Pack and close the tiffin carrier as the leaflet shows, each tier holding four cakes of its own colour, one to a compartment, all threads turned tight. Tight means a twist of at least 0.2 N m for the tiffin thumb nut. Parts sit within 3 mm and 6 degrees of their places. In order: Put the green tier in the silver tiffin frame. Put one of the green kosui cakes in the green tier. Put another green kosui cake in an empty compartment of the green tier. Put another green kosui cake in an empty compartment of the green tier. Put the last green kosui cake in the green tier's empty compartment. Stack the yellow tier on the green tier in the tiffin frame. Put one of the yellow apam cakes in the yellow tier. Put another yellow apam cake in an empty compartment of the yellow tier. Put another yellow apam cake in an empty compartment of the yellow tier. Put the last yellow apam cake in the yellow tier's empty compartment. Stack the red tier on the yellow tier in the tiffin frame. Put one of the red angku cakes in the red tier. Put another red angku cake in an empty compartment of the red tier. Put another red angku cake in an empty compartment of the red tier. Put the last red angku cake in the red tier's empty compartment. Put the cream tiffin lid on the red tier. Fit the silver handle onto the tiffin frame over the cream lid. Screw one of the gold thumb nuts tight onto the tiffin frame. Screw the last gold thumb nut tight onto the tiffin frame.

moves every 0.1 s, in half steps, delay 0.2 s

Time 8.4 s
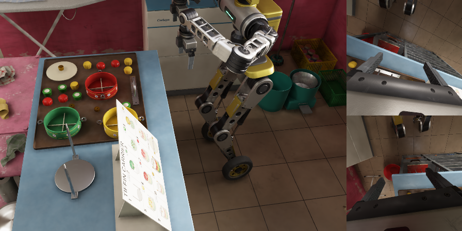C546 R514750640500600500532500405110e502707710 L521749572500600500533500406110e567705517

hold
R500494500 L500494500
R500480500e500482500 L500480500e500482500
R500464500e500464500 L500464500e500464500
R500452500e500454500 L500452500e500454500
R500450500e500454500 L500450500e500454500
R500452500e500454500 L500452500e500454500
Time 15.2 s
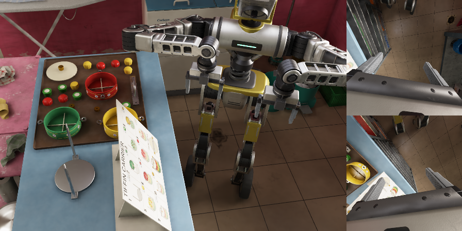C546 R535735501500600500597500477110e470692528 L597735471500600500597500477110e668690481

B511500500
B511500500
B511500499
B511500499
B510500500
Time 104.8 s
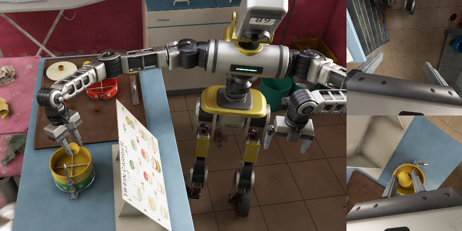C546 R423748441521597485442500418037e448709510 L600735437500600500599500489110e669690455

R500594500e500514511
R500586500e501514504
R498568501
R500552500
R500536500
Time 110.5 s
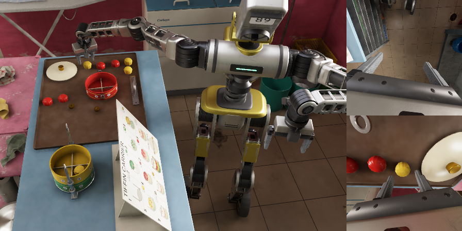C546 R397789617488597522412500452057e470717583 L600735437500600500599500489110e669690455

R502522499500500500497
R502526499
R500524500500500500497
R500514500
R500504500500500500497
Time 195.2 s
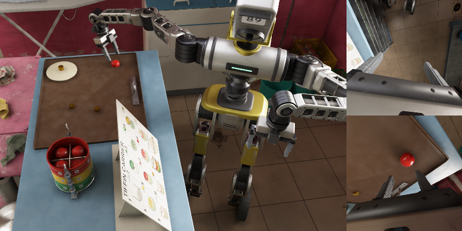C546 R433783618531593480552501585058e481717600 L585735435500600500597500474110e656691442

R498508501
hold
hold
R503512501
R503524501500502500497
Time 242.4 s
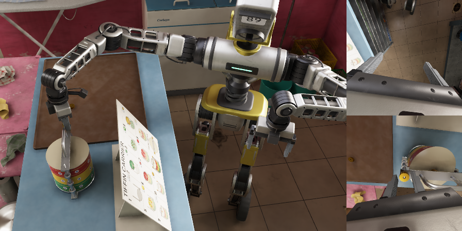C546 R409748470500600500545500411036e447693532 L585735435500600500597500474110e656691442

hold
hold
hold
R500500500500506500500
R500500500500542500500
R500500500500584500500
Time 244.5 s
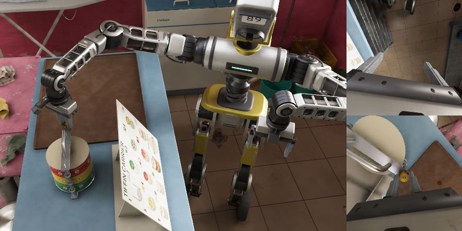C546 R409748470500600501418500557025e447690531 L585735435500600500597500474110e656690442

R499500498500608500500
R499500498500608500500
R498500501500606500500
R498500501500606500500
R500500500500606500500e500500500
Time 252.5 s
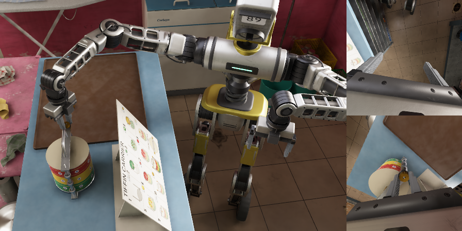C546 R409749470501600500556500583025e448689531 L585735435500600500597500474110e656691442

R500500500500608500500e499498498
R500500500500608500500
R500500500500606500500
R500500500502582499500
R500500500500542500500
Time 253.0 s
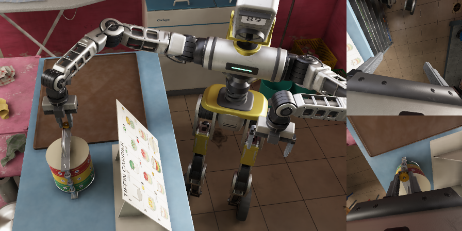C546 R409749470500600500600500500025e448688531 L585735435500600500597500474110e656691442

R500500500500512500500
hold
hold
R500500500500500500510
hold
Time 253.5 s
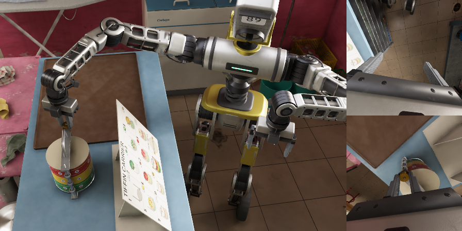C546 R409749470500600500596500472025e448687531 L585735435500600500597500474110e656691442

hold
hold
R500500500500476500500
R500500500500436500500
R500500500500406500500e496510501
R500500500500394500500
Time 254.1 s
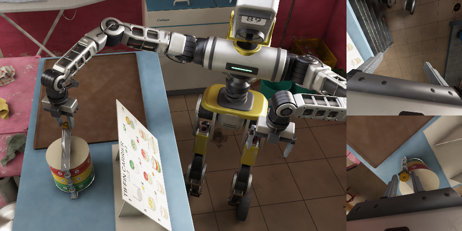C546 R409749470500600500597500478035e448687531 L585735435500600500597500474110e656691442

R498500501500392500500
R500500500500394500500
R502500499500394500500
R500500500500394500500e499508503
R500500500500394500500
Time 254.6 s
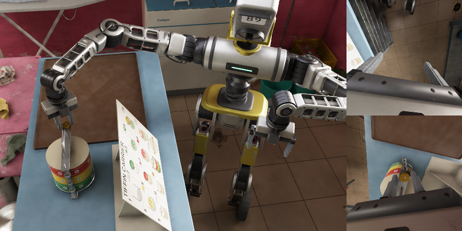C546 R409749470501600500577500564035e448688531 L585735435500600500597500474110e656691442

R498500501501394502500
R500500500498392501500
R500500500498392501500
R500500500500394500500e499508503
R500500500500394500500
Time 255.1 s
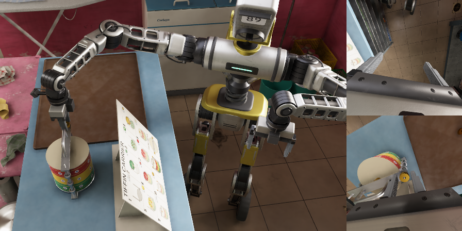C546 R409749470500600500489500599035e447690531 L585735435500600500597500474110e656691442

R500500500500394500500
R500500500500394500500
R500500500500394500500
R500500500500394500500e499506503
R500500500500394500500
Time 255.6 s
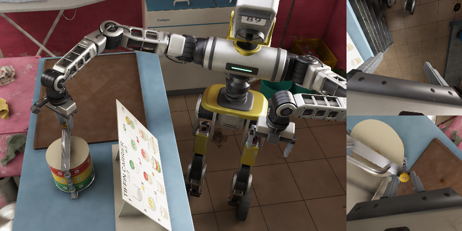C546 R409749470500600500412500547035e447691532 L585735435500600500597500474110e656691442

R500500500500394500500
R500500500498392501500
R500500500498392501500e497508503
R500500500500394500500
R500500500500394500500
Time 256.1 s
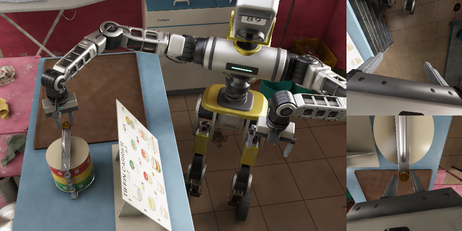C546 R409749470500600500412500453035e447692532 L585735435500600500597500474110e656691442

R500500500500394500500
R500500500500394500500
R500500500500394500500e498508501
R500500500500394500500
R500502500500416500500
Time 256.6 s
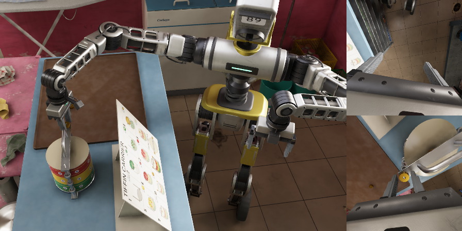C546 R409749470500600500489500401035e447692532 L585735435500600500597500474110e656691442

R499500498500458500500
hold
hold
R501500502500500500465
hold
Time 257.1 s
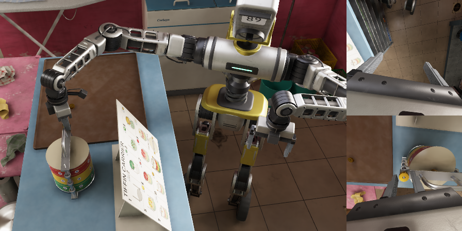C546 R409749470501600500545500411035e447693532 L585735435500600500597500474110e656691442

R500500500
hold
R500500500500524500500
R500500500500566500500
R500500500500594500500
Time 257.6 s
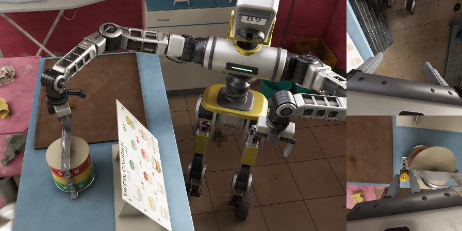C546 R409749470500600500545500411025e447693532 L585735435500600500597500474110e656691442

R500500500500604500500
R500500500500606500500e500500500
R500500500500608500500
R500500500500608500500
R500500500500606500500e499498498
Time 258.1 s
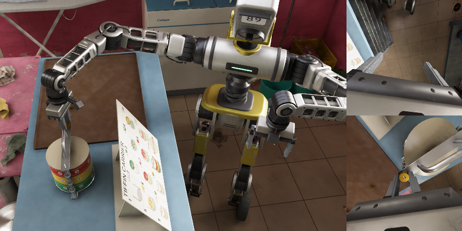C546 R409749470500600500468500405025e447692532 L585735435500600500597500474110e656691442

R499500498500606500500
R499500498500606500500
R499500498500606500500
R499500498500608500500e499502498
R499500498500608500500
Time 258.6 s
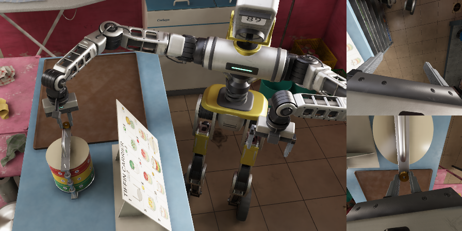C546 R409749471500600500404500473025e447691532 L585735435500600500597500474110e656691442

R500500500500606500500
R500500500500606500500
R500500500500606500500
R500500500500606500500
R500500500500606500500e500500500
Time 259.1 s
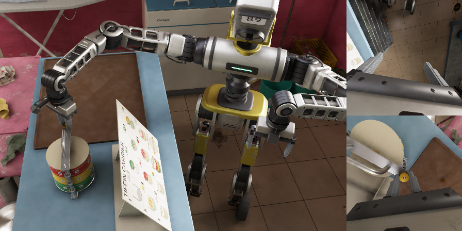C546 R409749470500600501424499565025e447691532 L585735435500600500597500474110e656691442

R500500500500608500500
R500500500500608500500
R500500500500606500500
R500500500500606500500e500500500
R500500500500606500500
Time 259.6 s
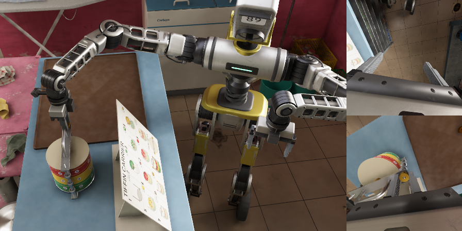C546 R409749470500600501511499599025e448690531 L585735435500600500597500474110e656691442

R500500500500606500500
R500500500500606500500
R500500500500608500500
R500500500500608500500e500498500
R500500500500606500500
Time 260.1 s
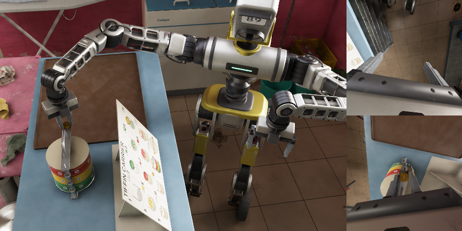C546 R409749470500600500588500547025e448688531 L585735435500600500597500474110e656691442

R500500500500582500500
R499500498500542500500
hold
hold
R500500500500500500510
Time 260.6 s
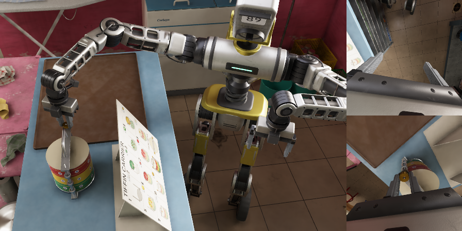C546 R409749470500600500596500472025e448687531 L585735435500600500597500474110e656691442

hold
hold
hold
R500500500500492500500
R500500500500456500500
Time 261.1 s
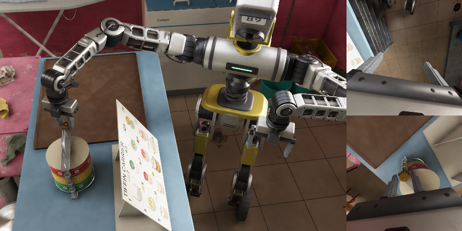C546 R409749470500600500596500472035e448687531 L585735435500600500597500474110e656691442

R500500500500418500500
R500500500500398500500
R500500500500394500500e497512503
R500500500500394500500
R498502501500394500500
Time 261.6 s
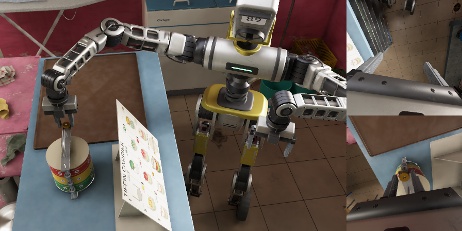C546 R409749470500600500598500521035e448687531 L585735435500600500597500474110e656691442

R500500500500392500500
R500500500500392500500
R500500500500394500500
R500500500500394500500e497510503
R500500500498394501500
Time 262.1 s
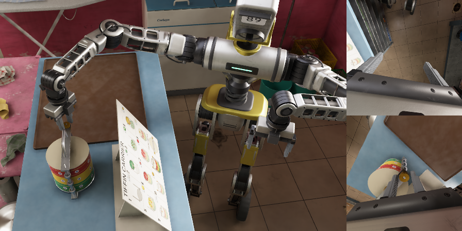C546 R409749470500600501537499593035e448689531 L585735435500600500597500474110e656691442

R500500500500394500500
R500500500500394500500
R500500500500394500500
R500500500500394500500
R500498500500394500500e499508503
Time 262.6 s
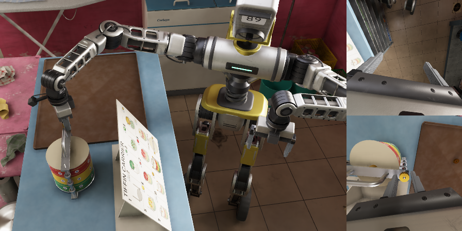C546 R409749470500600501444499583035e447690531 L585735435500600500597500474110e656690442

R500500500500394500500
R500502500500394500500
R499500498500392500500
R500500500500392500500
R500500500500394500500
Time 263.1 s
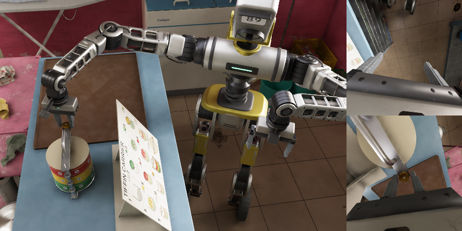C546 R409749470500600500400500501035e447692532 L585735435500600500597500474110e656691442

R500500500500394500500e499506503
R500500500500394500500
R500500500500394500500
R500500500500394500500
R500500500500394500500e498508501
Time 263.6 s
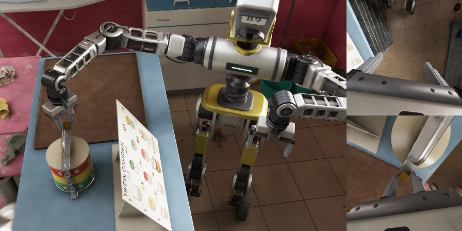C546 R409749470499600500444500417035e447692532 L585735435500600500597500474110e656691442

R500500500500394500500
R498500501500400500500
R500498500500436500500
R502500499500476500500
hold
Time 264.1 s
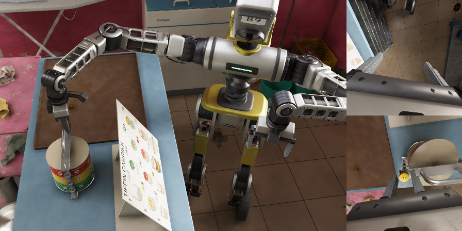C546 R409749470500600500535500406035e447693532 L585735435500600500597500474110e656691442

R500500500500500500466
hold
hold
hold
R500500500500508500500
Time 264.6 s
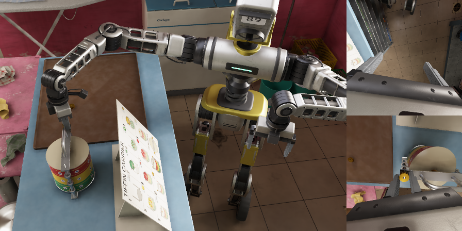C546 R409749470500600500545500411025e447693532 L585735435500600500597500474110e656691442

R500500500500546500500
R500500500500586500500
R500500500500608500500
R500500500500612500500
R500500500499612498500
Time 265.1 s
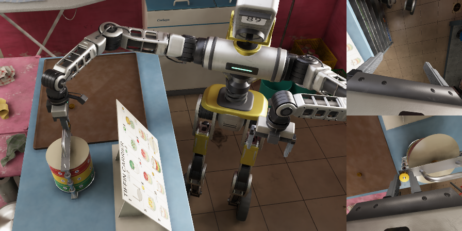C546 R409749470500600500505500400025e447693532 L585735435500600500597500474110e656691442

R500500500499612498500
R500500500500612500500
R500500500500610500500
R500500500500610500500
R500500500500612500500
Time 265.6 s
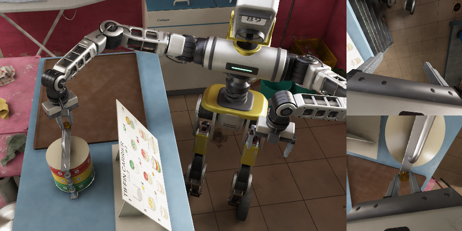C546 R409749470500600500417500444025e447691532 L585735435500600500597500474110e656691442

R500500500500612500500e499500496
R500500500500612500500
R500500500500612500500
R500500500499612498500
R500500500499612498500
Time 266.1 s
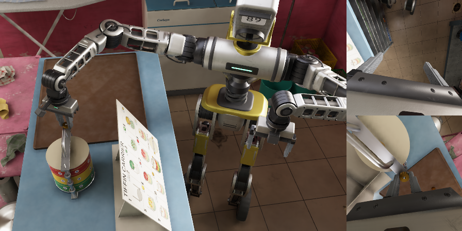C546 R409749470499600500409499541025e447690532 L585735435500600500597500474110e656691442

R500500500500612500500e500496496
R500500500500612500500
R500500500500612500500
R500500500500612500500
R500500500500612500500e500494496
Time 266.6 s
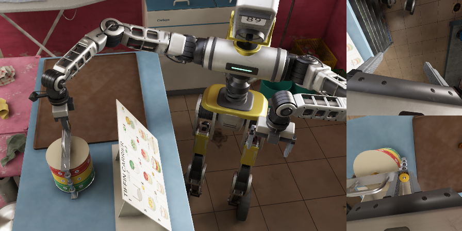C546 R409749470500600500488500599025e448688531 L585735435500600500597500474110e656691442

R500500500499612498500
R500500500499612498500
R500500500502612499500e502496495
R500500500502604499500
R500500500500568500500
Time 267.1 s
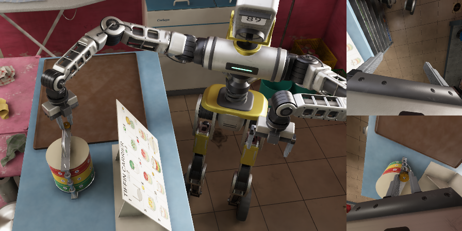C546 R409749470500600500578500563025e449686530 L585735435500600500597500474110e656691442

hold
hold
hold
R500500500500530500500
R500500500500554500500
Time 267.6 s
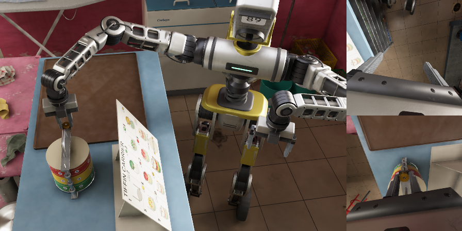C546 R409749470500600500596500528025e449685530 L585735435500600500597500474110e656691442

R500500500500542500500
hold
hold
R500500500500502500500
hold
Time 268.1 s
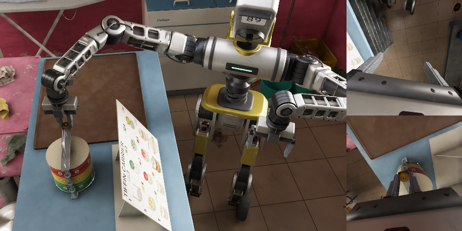C546 R409749470500600500600500502025e449684530 L585735435500600500597500474110e656691442

hold
R500500500500502500511
hold
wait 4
R498482501
R497470508500498500514
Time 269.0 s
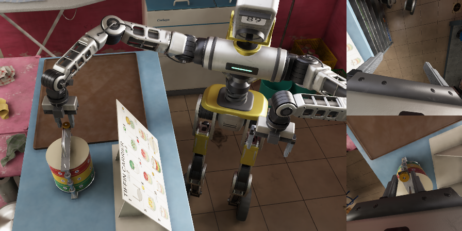C546 R409749470500600500600500501036e449684530 L585735435500600500597500474110e656691442

R491486533500496500500
R486514559500492500500
R486530563499480498500e487540561
R488530554500466500500e490540553
R490528547502460499500e493542543
